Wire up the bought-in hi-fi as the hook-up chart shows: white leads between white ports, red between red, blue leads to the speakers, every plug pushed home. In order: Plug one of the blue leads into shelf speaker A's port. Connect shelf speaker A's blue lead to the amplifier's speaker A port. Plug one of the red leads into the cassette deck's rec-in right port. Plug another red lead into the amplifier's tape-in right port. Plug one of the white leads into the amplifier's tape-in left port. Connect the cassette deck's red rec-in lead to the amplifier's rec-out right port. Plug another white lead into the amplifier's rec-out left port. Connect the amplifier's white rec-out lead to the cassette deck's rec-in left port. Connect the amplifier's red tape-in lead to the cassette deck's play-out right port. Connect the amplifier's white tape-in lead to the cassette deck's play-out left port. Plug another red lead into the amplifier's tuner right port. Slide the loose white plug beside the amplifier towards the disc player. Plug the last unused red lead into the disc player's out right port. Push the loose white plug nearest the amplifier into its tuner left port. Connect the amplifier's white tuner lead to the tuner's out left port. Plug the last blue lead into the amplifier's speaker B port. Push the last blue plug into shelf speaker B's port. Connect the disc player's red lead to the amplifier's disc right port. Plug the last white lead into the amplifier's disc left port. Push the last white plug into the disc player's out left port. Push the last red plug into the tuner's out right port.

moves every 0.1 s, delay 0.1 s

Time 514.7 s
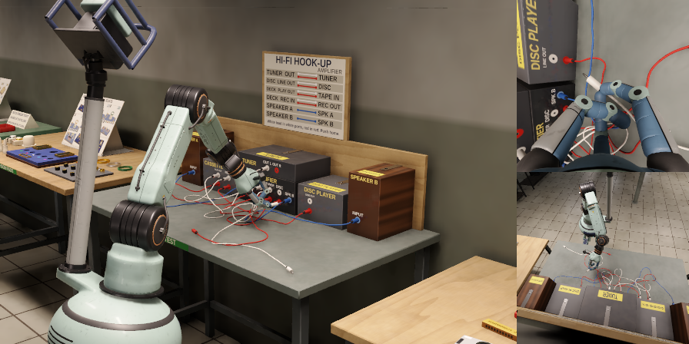C514 R505668802560578520427563474012t500528602i507500642m492500642e448572720

R492497556500473502500
R494498554500475502500
R503502547500481501500
R513506537501487501500
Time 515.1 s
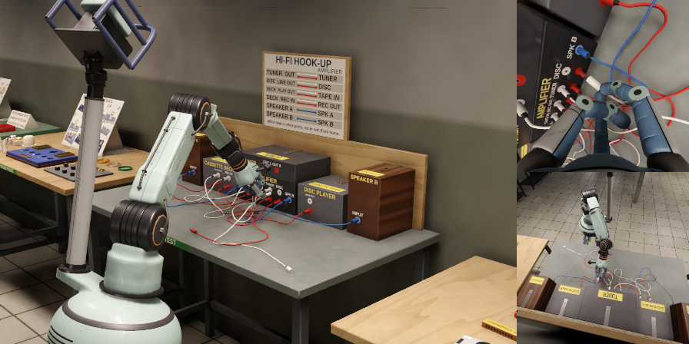C514 R503668826547580538439561449012t500529602i507500642m492500642e450580728

R516507524
R513506513501498500500
R508504505
hold
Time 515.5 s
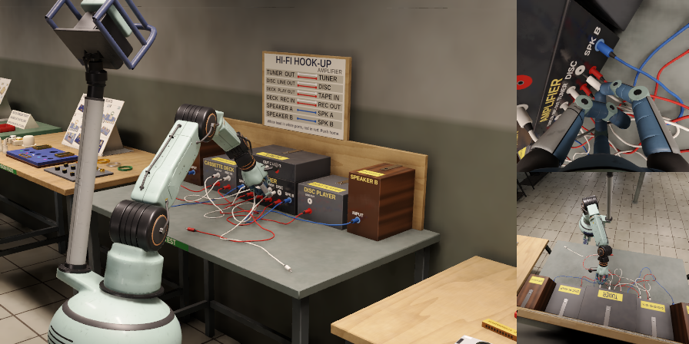C514 R508670833545580541441561446012t500529602i507500642m492500642e453587732

hold
hold
R501502501501500499500
R502503502502500498500
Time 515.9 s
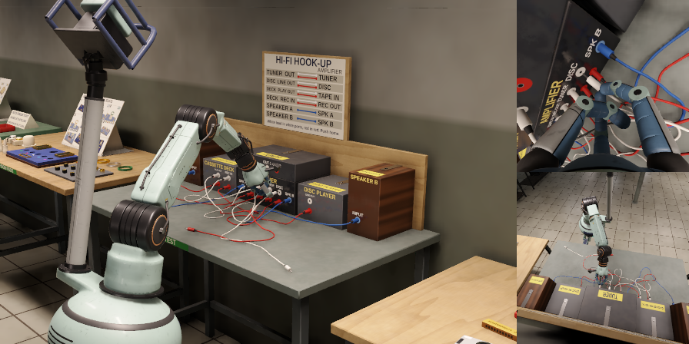C514 R508670833545579542442562447012t500528602i507500642m492500642e453587732

R502504503503500497500
R502503503503500497500
R501503503
R501503504
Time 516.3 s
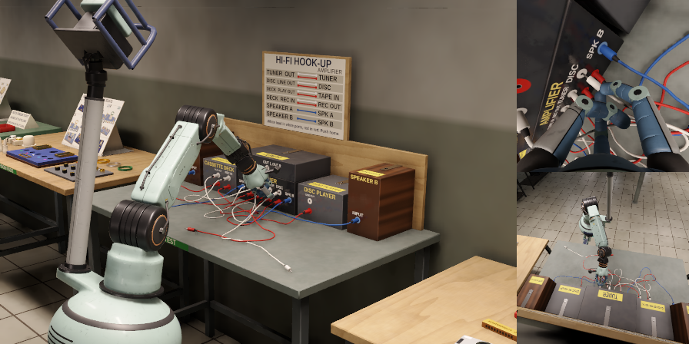C514 R509672835548576544444565449012t500529602i507500642m492500642e453588733

R501503504
R500503503
R500503503
R501502503
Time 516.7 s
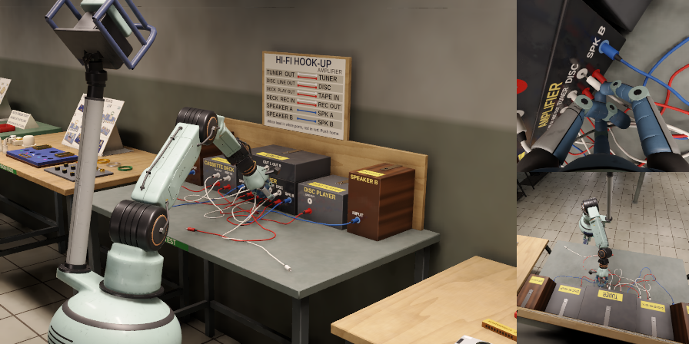C514 R509673836548576544444565449012t500528602i507500642m492500642e453590734

R502497503
R502493502
R502494501
R501497501
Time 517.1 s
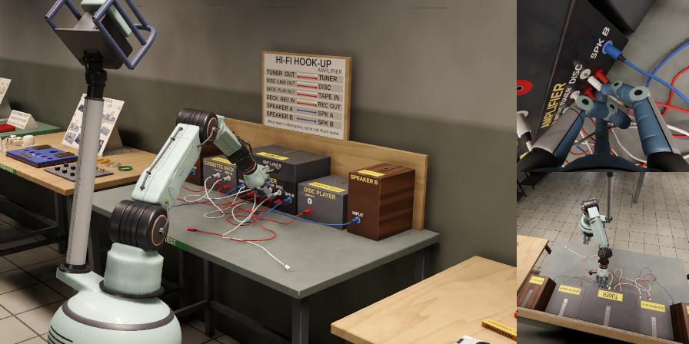C514 R509672837548576544444565449013t500529602i507502642m492502642e454590734

R501499501
hold
hold
R503498502499500501500
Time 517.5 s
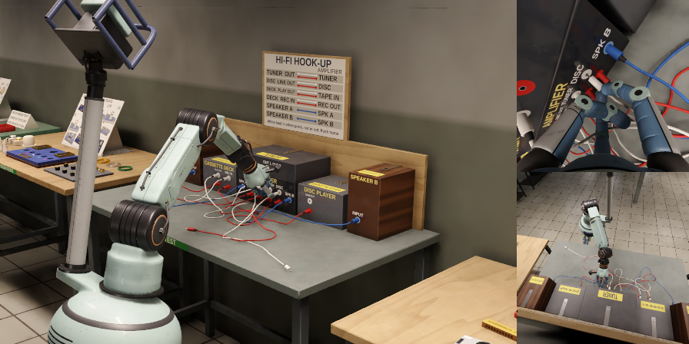C514 R510671837548576544444565449013t500529602i507502642m492502642e454590734

R505496503498500502500
R507495505
R508496507
R508497507
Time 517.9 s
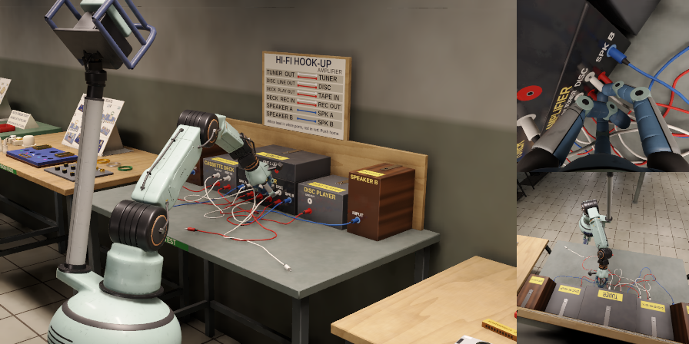C514 R511670838546578542443563447015t500528602i507505643m492505643e454592735

R509496508t500499498
R510497509i486492491m514492491
R510498508
Ri486491490m514491490
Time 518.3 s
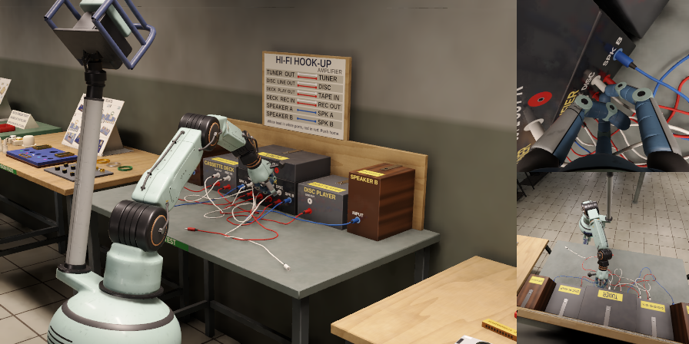C514 R513668840546578542442562447018t500528600i507509643m492509643e455594736

Rt500500501m514490490
R504503502t500501502i486489490
R500505499
R497506496
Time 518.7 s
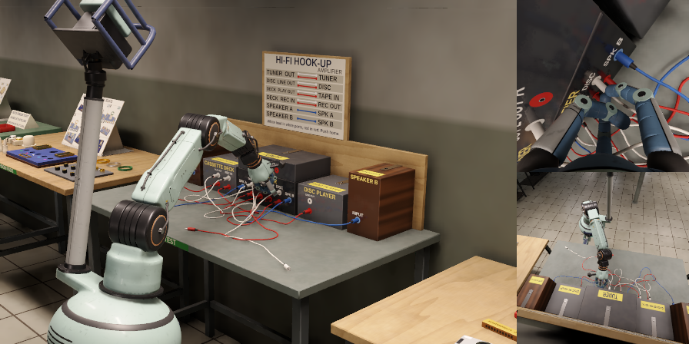C514 R512669839546578542442563447016t500528602i507506643m492506643e455593736

R496505495
R497503497t500499498i487496492m515497492
R498501498i487499493m515500492
Ri487500493
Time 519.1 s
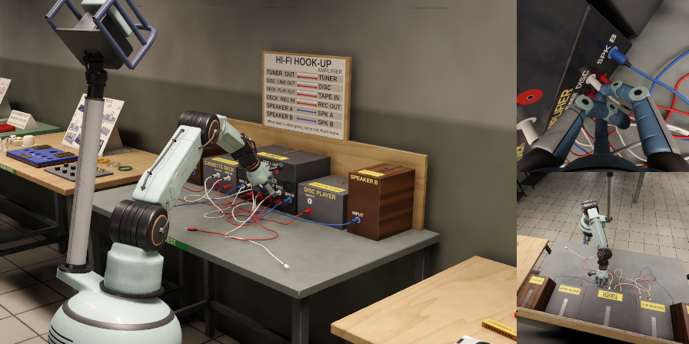C514 R512670838546577543443563448012t500528601i506501642m492501642e455592735

hold
Ri507504502m495503500
Rt500501501i507504499m493504499
hold
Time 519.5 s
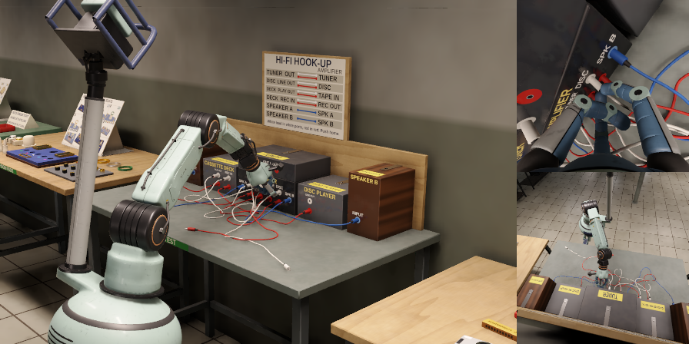C514 R511671838546578543443563448016t500528600i509503642m490502641e454591735

Rt500501502i508505501m492505500
Ri508506504m494505504
Rt500499498i504504504m498504504
Ri501502503m502502503
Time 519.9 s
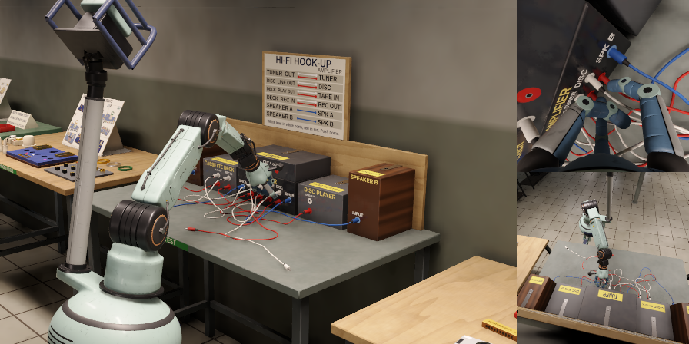C514 R511670838546578543443563448029t500528602i518509644m482508644e454591735

Ri499501502m501501503
Rm501501502
hold
Rt500500501
hold
Rt500501502
R499499500t500501502
R496495497
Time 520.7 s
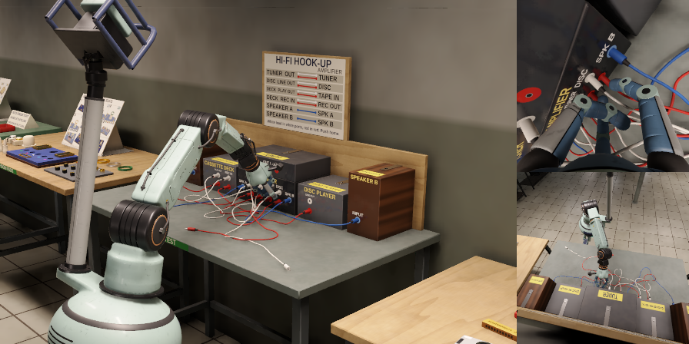C514 R511670838546578543443563448028t500528601i517509646m484510646e454591735

R493490492
R489484481500504500500
R486482469500509500500
R492490455500518499500
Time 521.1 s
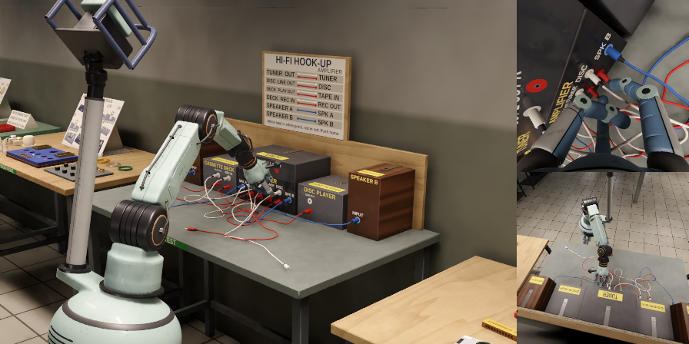C514 R507665832548577541441563450029t500529602i517509646m484510646e451582729

R500501445500527499500
R503507441501531499500
R504507438500532498500
R505506436500533498500
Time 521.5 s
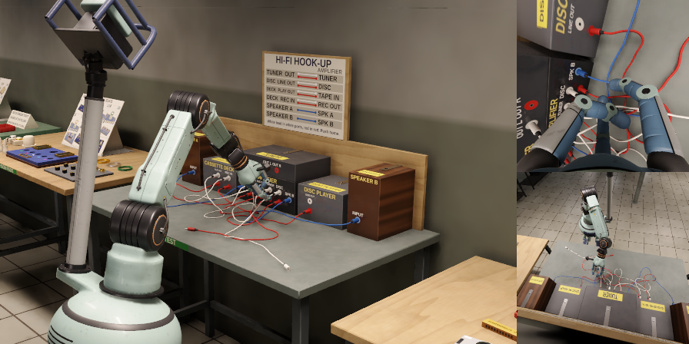C514 R507665807562576521427565477029t500529602i517509646m484510646e448573721

R505506437500534499500
R505506438499534499500
R506506437498533499500
R506506436498534499500
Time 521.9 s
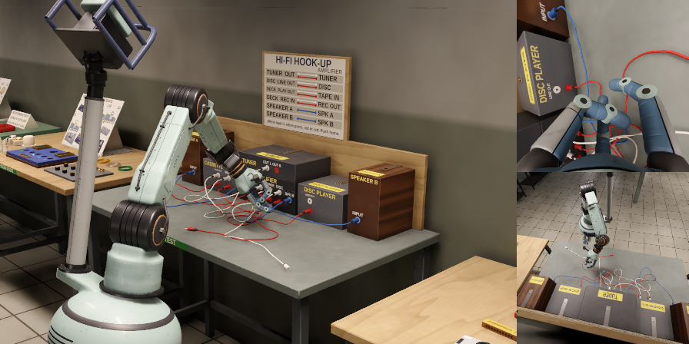C514 R509668779566575489427567514029t500529602i517509646m484510646e448570717

R506507438499533499500
R506508438498533499500
R506509437498533499500
R506511437498533499500
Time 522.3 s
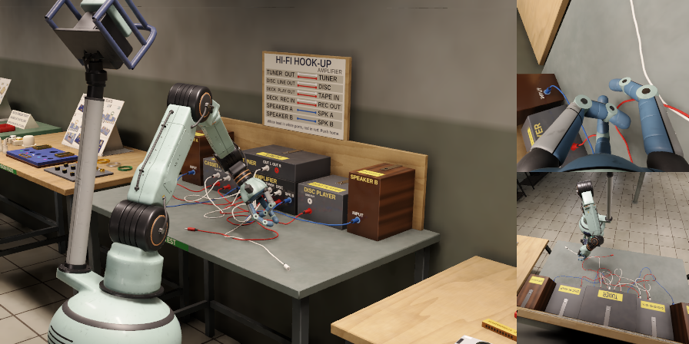C514 R511670751554573459443568545029t500529602i517509646m484510646e453569714

R506511439498532500500
R506510448498528500500
R505509457498524500500
R503507470498516500500
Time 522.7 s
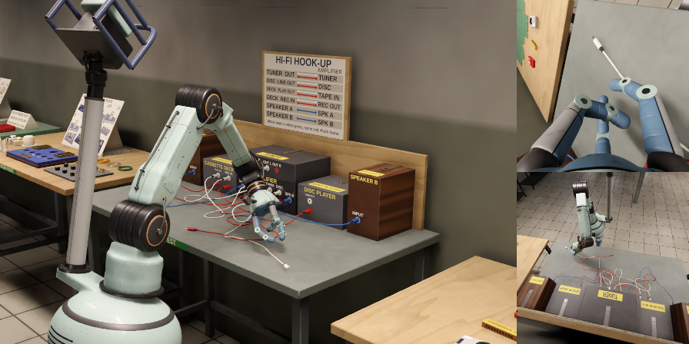C514 R513675726532571438468570564028t500529602i517509646m484510646e460571711

R502504482499510500500
R501502491
hold
R500500500
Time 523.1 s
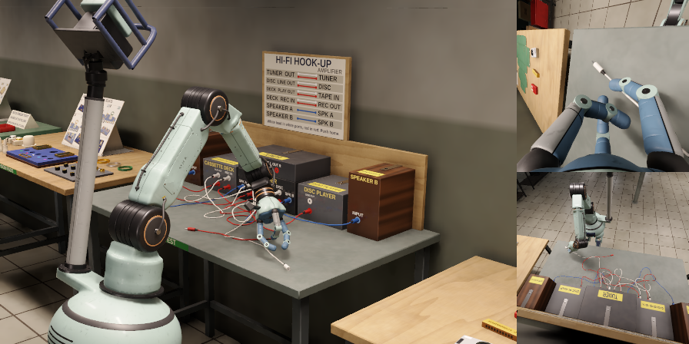C514 R513676719524571434476571567029t500529602i517509646m484510646e462571710

hold
R500500500
R501502495
R504505490500501500500
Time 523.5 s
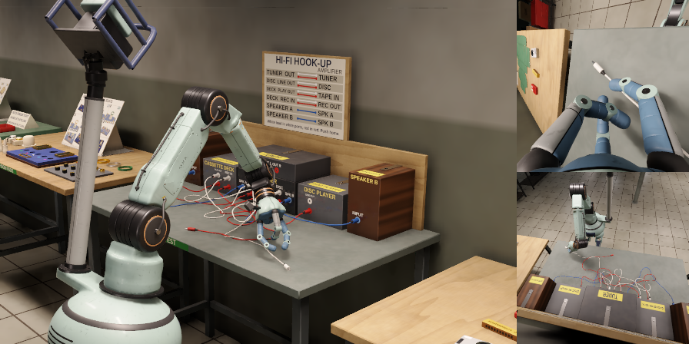C514 R513676718524571434476571567029t500529602i517509646m484510646e462571710

R507509482
R508513476500501500500
R507515479500501500500
R505516485
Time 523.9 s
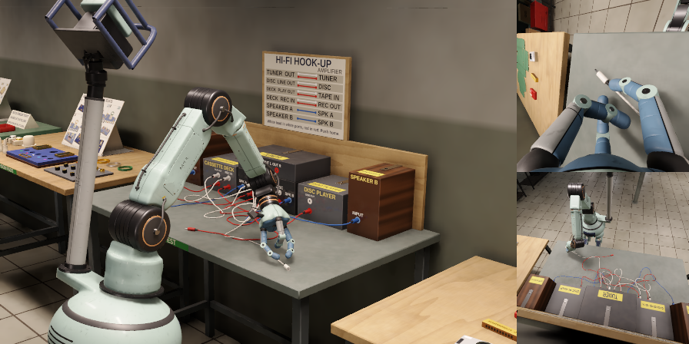C514 R516682709523571433477571567029t500529602i517509646m484510646e465572708

R502514493
R501511498
R500506500
R500504499i500505502m499504502
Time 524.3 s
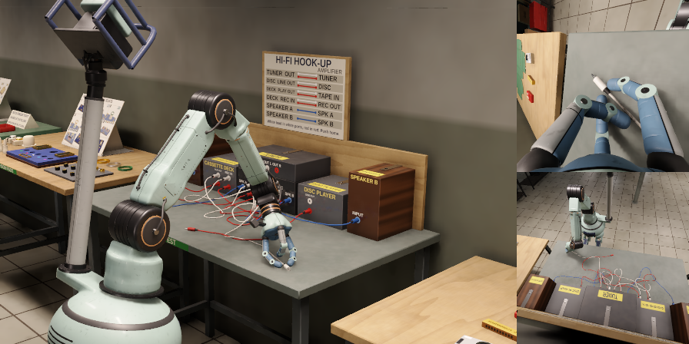C514 R517686708523571433477571567026t500529602i516505645m484506645e466573709

Ri500509503m498509503
Ri499512503m498512504
Ri489503500m511502500
Ri484495491m517495491
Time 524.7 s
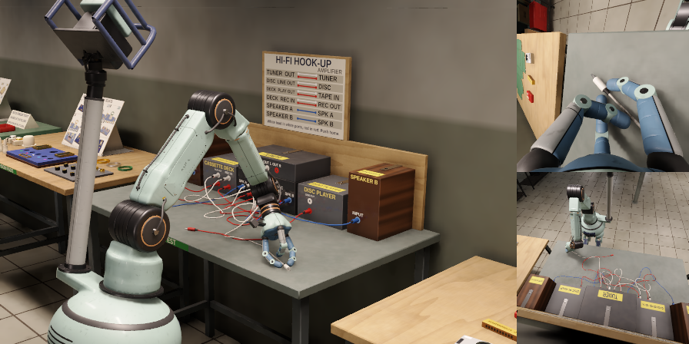C514 R517685708523571433477571567025t500529602i515506646m485506646e466573709

Ri485495491m515495491
Ri493499495m507499495
Ri492501496m507502497
Ri491500496m508501497
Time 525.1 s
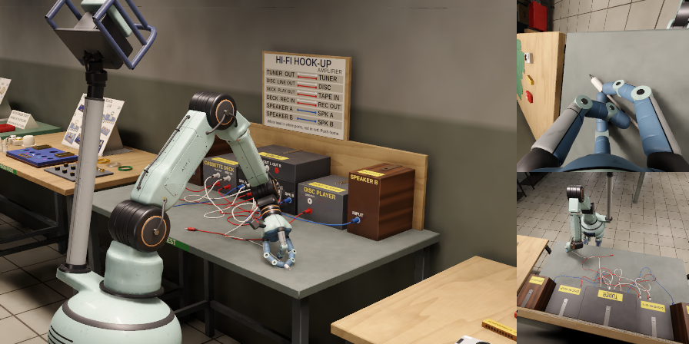C514 R517686707523571433477571567015t500529602i508504642m491503643e467574709

Rt500499498
Rm509500496
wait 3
R500496500
R500491500
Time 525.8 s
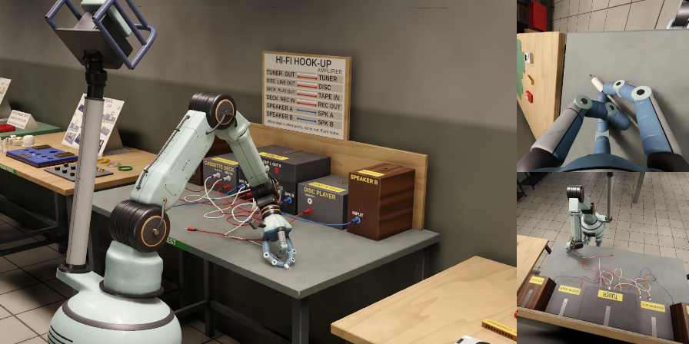C514 R517686707523571433477571567015t500528600i509504642m491504643e466573709

R500489500
R500490500
hold
R500498500
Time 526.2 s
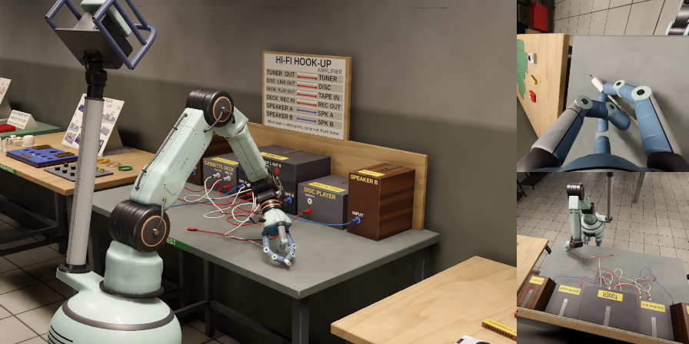C514 R517682707523571433477571567015t500527600i509504642m491504643e465571708

hold
hold
Rt500500499i490495496m511495496
Ri486493490m514493490
Rt500500501
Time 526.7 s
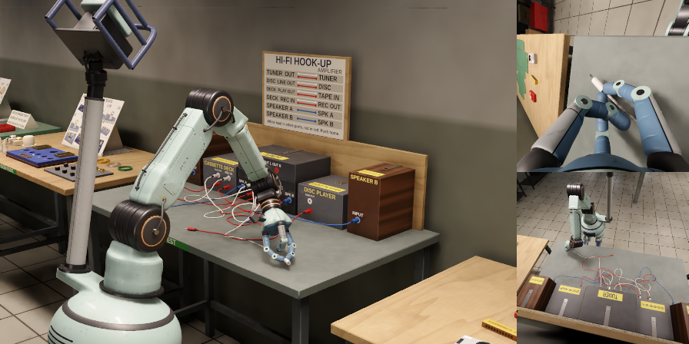C514 R517682707523571433477571567014t500528599i509501643m492501643e465571708

Ri486496490m513497490
Ri486499492m513500493
Rt500501502i487500493
hold
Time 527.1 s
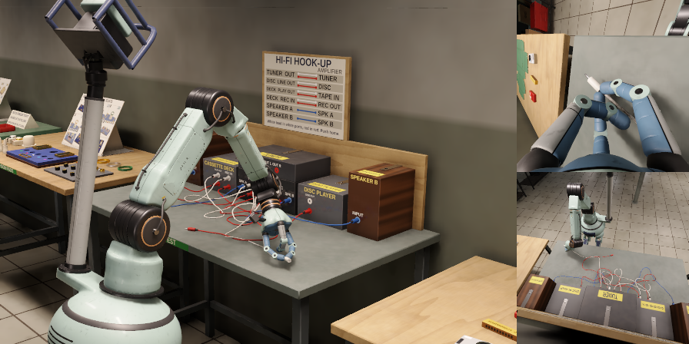C514 R517682707523571433477571567014t500528601i508499641m491499641e465571708

hold
hold
R500494500
R500487502500499500500
R501482511500493500500
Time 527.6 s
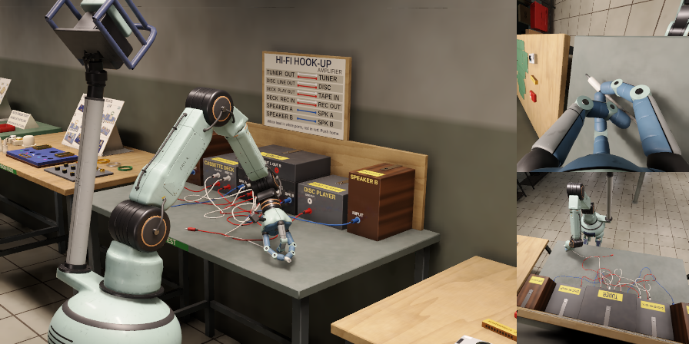C514 R517680707523571433477571567014t500529602i508500641m491500641e464570706

R502480523499486501500
R502483536499478501500
R503487547499471501500
R503490552498468501500
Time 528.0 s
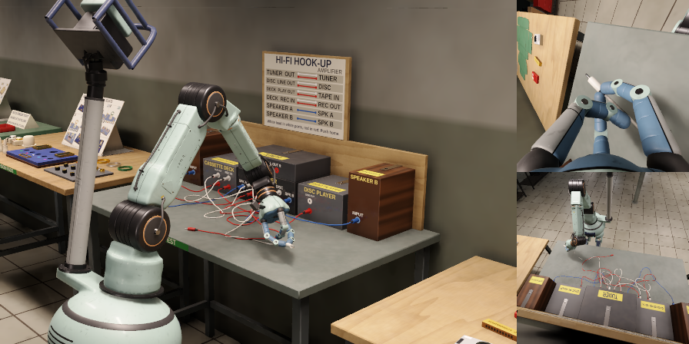C514 R518672720539571441460571558014t500529602i508500641m491500641e458567707

R504493553498466501500
R504495555498465501500
R504496554498466501500
R505498553499466501500
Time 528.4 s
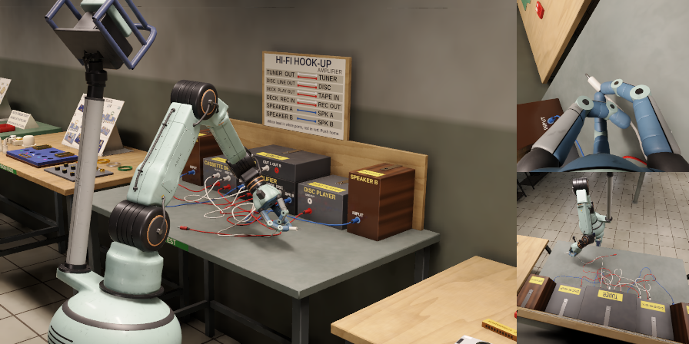C514 R521669744562570464436571528014t500529603i508500641m491500641e453567710

R505499554499465501500
R505499555498464500500
R505499554498465499500
R506499553499465499500
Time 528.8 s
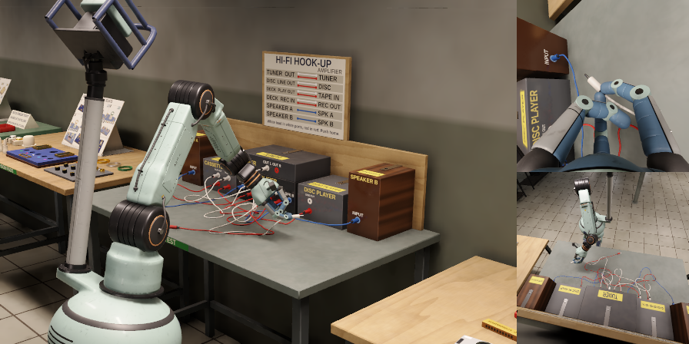C514 R523669769571570497430571490014t500529602i508500641m492500641e452568711

R506499553499465500500
R507498551499466500500
R509499549499469499500
R515503541499477499500
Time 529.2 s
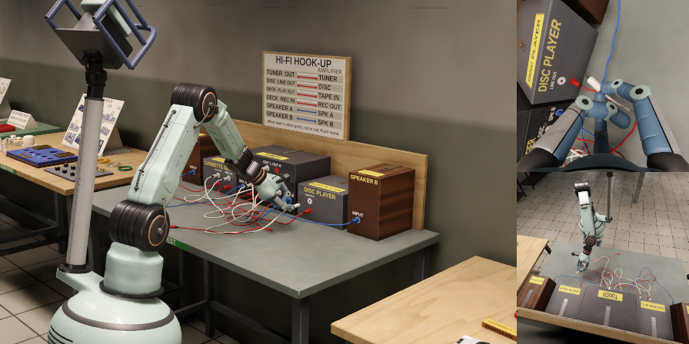C514 R526668793564571530444570456014t500529603i508500641m492500641e456571714

R520507531500485499500
R519507520501493500500
R514505510
R508502504
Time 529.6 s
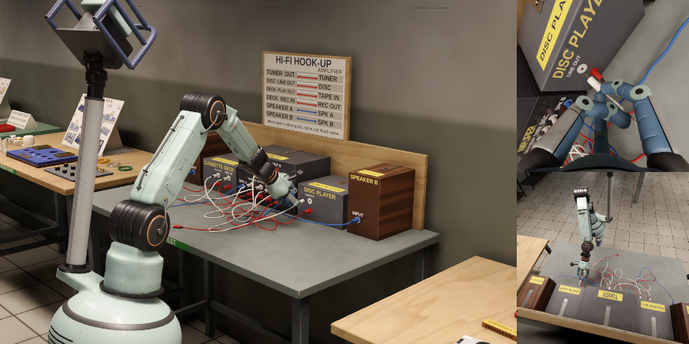C514 R533671805558570541454570446014t500529602i508500641m492500641e461577718

R503501501
hold
hold
R502500502498500501500
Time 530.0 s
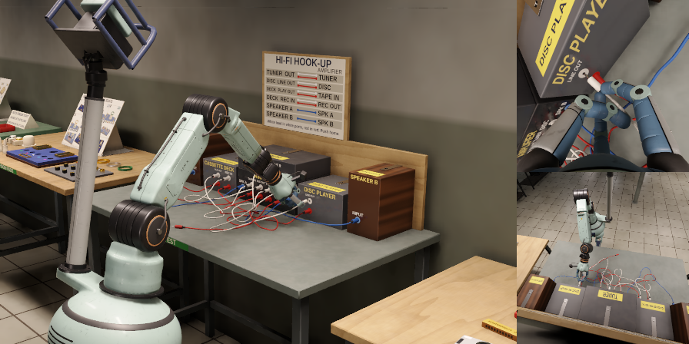C514 R534671806558570541454570446014t500529602i508500641m492500641e461577719

R503501505497500503500
R502503505498500503500
R501504504
R501503503
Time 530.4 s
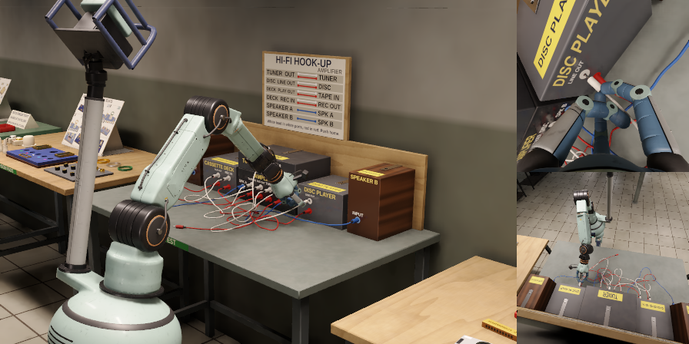C514 R535672808556573539452567444014t500529603i508500641m492500641e462580720

R501503503
R501503503
R501502503
R501499503
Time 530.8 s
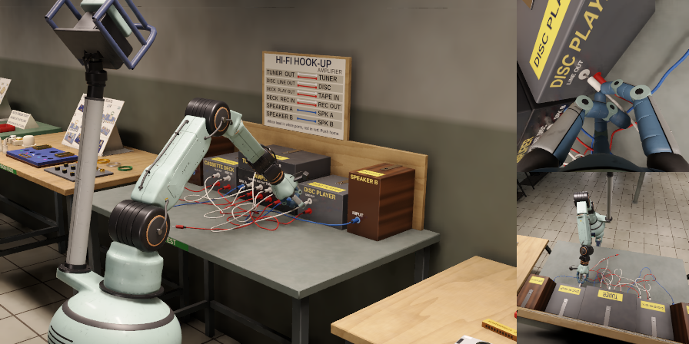C514 R535673809556573539452567444014t500529602i508500641m492500641e463581721

R502495503
hold
hold
hold
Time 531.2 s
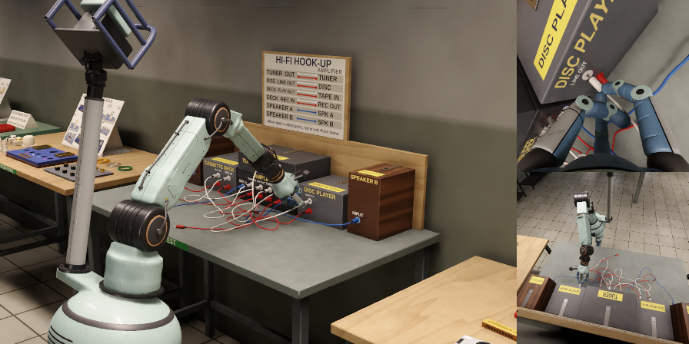C514 R535672809556573539451567444014t500529603i508502641m492501642e462581721

hold
R503498502499500500500
R505496504499500501500
R506496505
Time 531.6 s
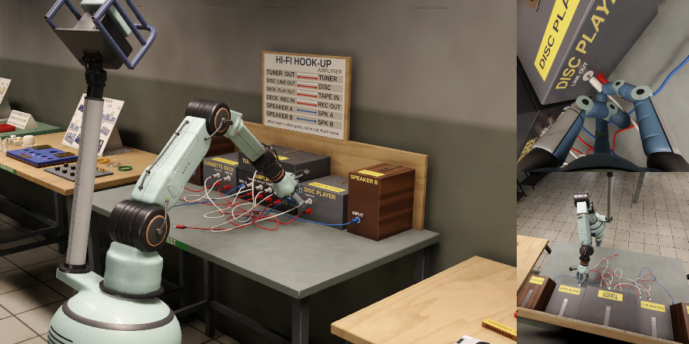C514 R536671810555574539451566443015t500529602i508503642m492502642e463581722

R508496506
R508496508
R509496509
R510497509i487493491m513493492
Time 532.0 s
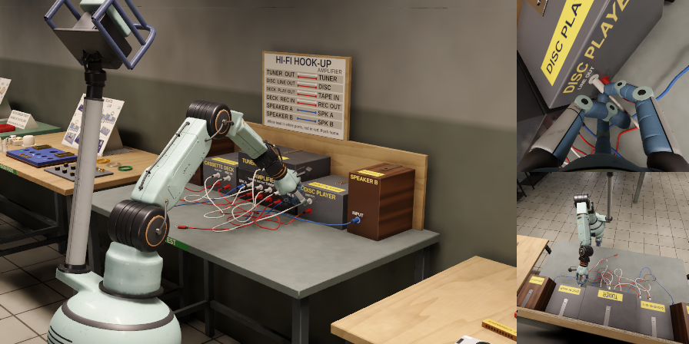C514 R538670812555574538451566443017t500529603i509506642m492506642e464583723

R509498507
R508498507t500499498m513492492
R507499505t500499497i487490491
R504502502
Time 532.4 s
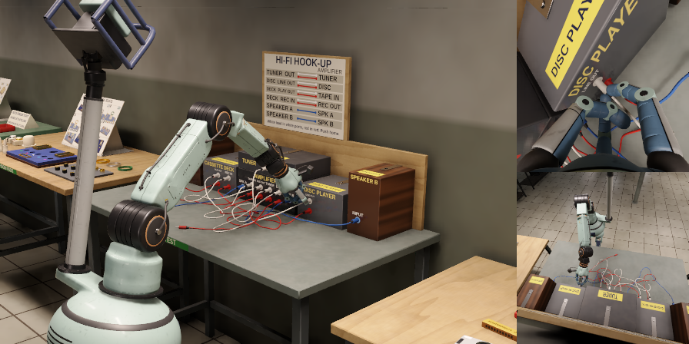C514 R539669813555575538450565443020t500528601i509510643m492510643e464584723

R500504499
R498505496
R497505495
R498502496t500500502
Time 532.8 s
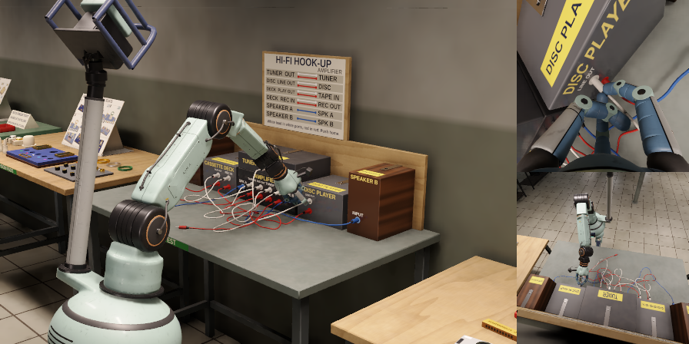C514 R537671811555574539451566444014t500528600i509502641m492502642e463582722

Ri487499493m513499493
R499500499t500501503m513501494
Rt500501501i488500494
Rt500500498i506504500m494504500
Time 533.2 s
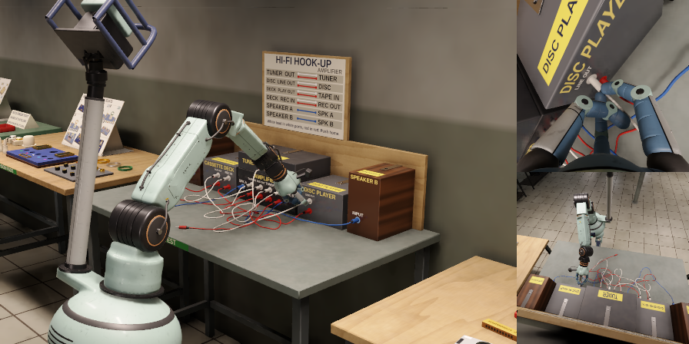C514 R537671811555574539451566444014t500528603i508501641m492501642e463582722

Ri507504499m493504499
Rm493504499
Ri509505501m492505501
Ri506505504m494505504
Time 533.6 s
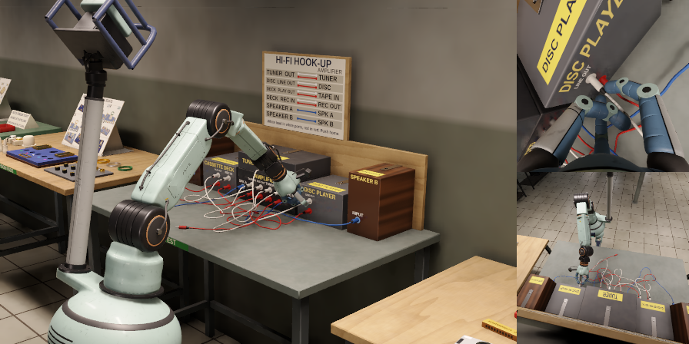C514 R537671811555574539451566444024t500528600i515505640m484505641e463582722

Rt500500501i501503504m499504504
Ri497501503m502502503
Rt500500502i497501503m502501503
Ri499501503
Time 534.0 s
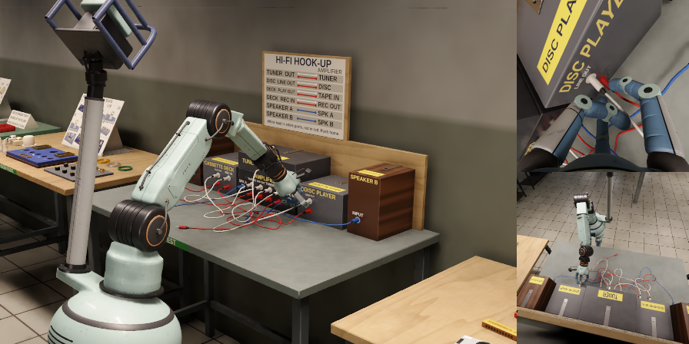C514 R537671811555574539451566444028t500528601i516508645m483509645e463582722

Ri500501502
hold
hold
R497495497
R493490493500501500500
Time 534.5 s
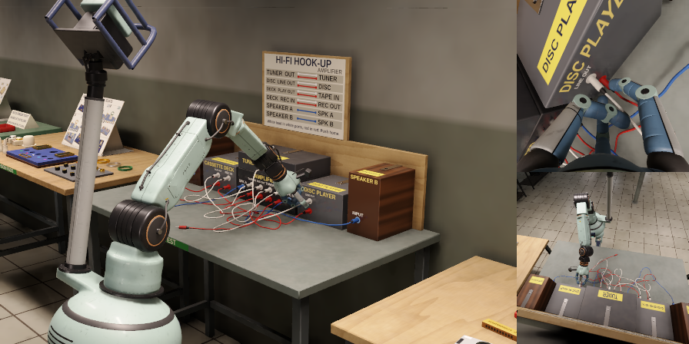C514 R537670810555574539451566444028t500528602i517509647m483509647e463581721

R484484488499505501500
R477481486499512502500
R474488489498522504500
R474498494498531506500
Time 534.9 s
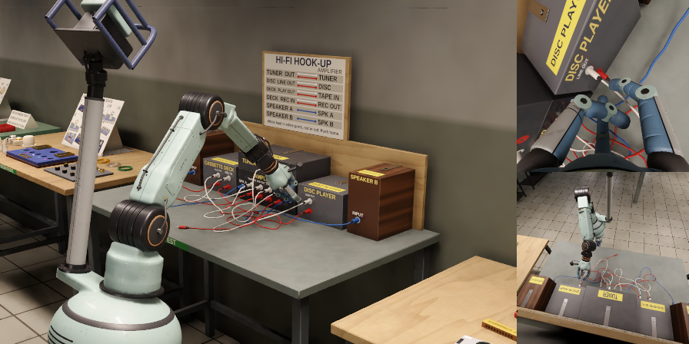C514 R528664805559576528439564453028t500528602i517509647m483509647e457575719

R475503498498535507500
R476504498498536507500
R476504496499537507500
R476505496501536507500
